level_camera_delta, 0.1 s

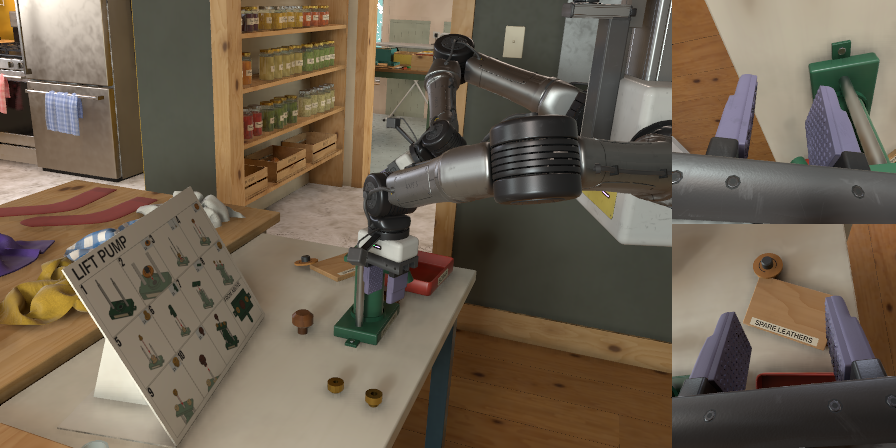R 117 404 1435, -73 62 29, 37 0 93, 57. L 97 480 1019, -1 100 0, -72 -1 69, 39. Base. Camera 617, 1 33 94, 100 -3 0

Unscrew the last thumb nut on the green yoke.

R500500500 L529481542500547499500 B500500500
